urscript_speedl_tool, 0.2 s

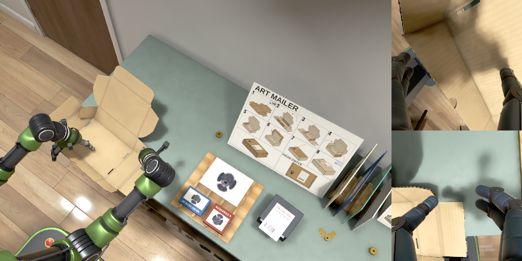R -147 1330 528, 10 94 33, 76 14 -63, 55, tips 0 -37 146, 12 35 146, -12 35 146. L -487 1368 581, -15 99 -5, 94 16 30, 126, tips 0 75 145, 12 -74 147, -12 -74 146. Base. Camera 2207, 0 90 44, 100 0 0

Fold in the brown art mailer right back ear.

speedl(in_tool([0.104, -0.004, 0.151, -0.01, -0.10, 0.01]), a=5) # right
rq_move(144) # right
set_thumb([0.000, 0.000, 0.000]) # right
set_index([0.000, 0.000, 0.000]) # right
set_middle([0.000, 0.000, 0.000]) # right
speedl(in_tool([0.001, 0.008, 0.058, 0.00, 0.00, 0.00]), a=5) # left
rq_move(0) # left
set_thumb([0.000, 0.000, 0.000]) # left
set_index([0.000, 0.000, 0.000]) # left
set_middle([0.000, 0.000, 0.000]) # left
set_base([0.000, 0.000, 0.00])
